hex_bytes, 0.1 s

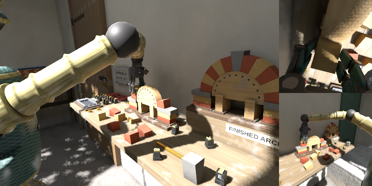R -34 234 1110, -9 99 12, -82 0 -58, 62. Camera 1246, -2 23 97, 100 7 0

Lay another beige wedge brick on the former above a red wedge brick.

7EA8067CA80080080072E
